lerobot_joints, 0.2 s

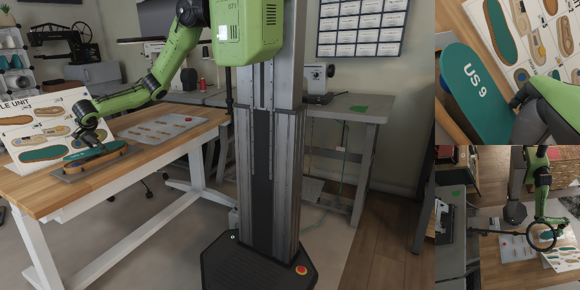R joints 1 42 84 -101 68, 323 -548 63, -44 -5 -90, 11 -99 0, 54, tips 15 -1 125, 15 92 127, 6 45 63, -10 42 56. Torso joints 753. Base. Camera 799 495 464, -71 -59 -38, -62 78 -7
{"j1.pos": 0.9, "j2.pos": 41.9, "j3.pos": 84.2, "j4.pos": -101.3, "j5.pos": 67.8, "grip.pos": 56, "thumb_x.pos": 15.2, "thumb_y.pos": -0.7, "thumb_z.pos": 124.7, "index_x.pos": 15.1, "index_y.pos": 92.0, "index_z.pos": 127.3, "middle_x.pos": 6.4, "middle_y.pos": 44.8, "middle_z.pos": 62.7, "ring_x.pos": -10.2, "ring_y.pos": 42.5, "ring_z.pos": 55.9, "t1.pos": 752.7, "forward.pos": 0.0, "left.pos": 0.0, "turn_left.pos": 0.0}

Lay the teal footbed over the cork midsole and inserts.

{"j1.pos": 1.0, "j2.pos": 41.4, "j3.pos": 82.9, "j4.pos": -99.8, "j5.pos": 68.0, "grip.pos": 41, "thumb_x.pos": 15.2, "thumb_y.pos": 17.0, "thumb_z.pos": 125.5, "index_x.pos": 15.4, "index_y.pos": 81.3, "index_z.pos": 128.7, "middle_x.pos": 6.4, "middle_y.pos": 44.3, "middle_z.pos": 63.3, "ring_x.pos": -10.1, "ring_y.pos": 42.0, "ring_z.pos": 56.1, "t1.pos": 752.7, "forward.pos": 0.0, "left.pos": 0.0, "turn_left.pos": 0.0}
